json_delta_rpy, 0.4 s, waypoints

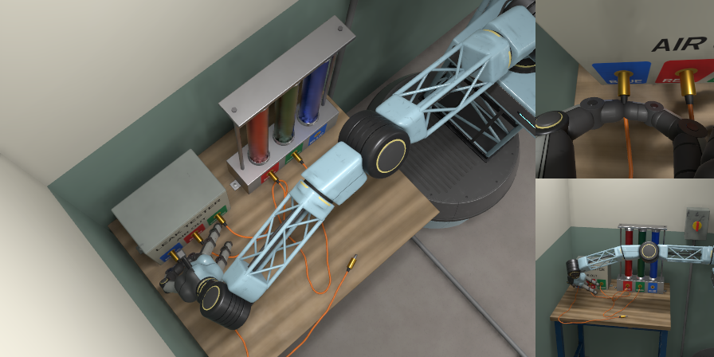R 1029 -172 42, 7 -63 -77, -99 5 -13, 0, tips 0 -12 155, 30 126 155, 0 6 157, -30 126 155. Base. Camera 994 123 1448, -19 -22 -96, -75 66 0

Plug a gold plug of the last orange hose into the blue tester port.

{"arm": {"position": {"x": 0.2, "y": 0.8, "z": 1.6}, "rotation": {"roll": 0.2, "pitch": 0.0, "yaw": 0.0}, "thumb": {"thumb_x": 0.0, "thumb_y": 12.3, "thumb_z": -6.0}, "index": {"index_x": 0.0, "index_y": 0.1, "index_z": 0.0}, "middle": {"middle_x": 0.0, "middle_y": -21.0, "middle_z": -11.8}, "ring": {"ring_x": 0.0, "ring_y": 0.2, "ring_z": -0.2}}, "base": {"forward": 0.0, "left": 0.0, "turn_left": -0.2}}
